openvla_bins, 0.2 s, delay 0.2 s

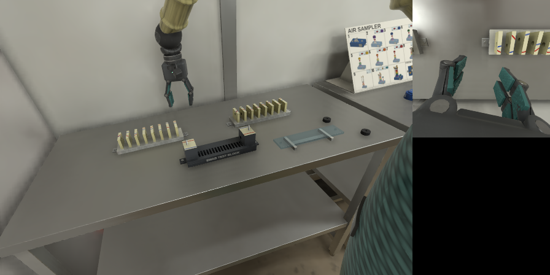R -99 -146 805, 10 82 56, -99 7 8, 66. Base. Camera 457, -10 -82 -57

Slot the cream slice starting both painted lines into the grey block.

93 138 123 128 128 128 150 128 128 128
